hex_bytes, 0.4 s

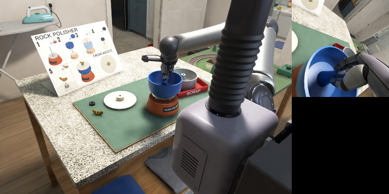R 92 437 819, 0 100 0, 18 0 98, 15, tips 12 24 104, 20 52 105, 5 52 105, -8 36 46. Base. Camera 1471, 1 54 84, 100 -3 0

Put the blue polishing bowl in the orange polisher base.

7FD80079F800800800BA37EA70184581A8A182580788C832800800800800800800
